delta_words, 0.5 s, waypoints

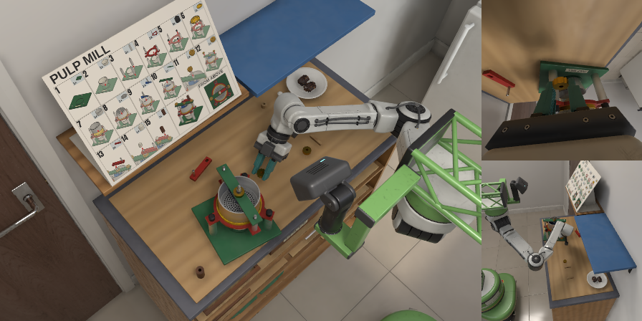R 66 1258 740, -34 82 -46, 81 1 -58, 27. Base. Camera 1359, 0 85 53, 100 0 0

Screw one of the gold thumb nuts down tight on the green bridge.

R right 41 up 52 near 72 ccw 32 close 26 B500500500
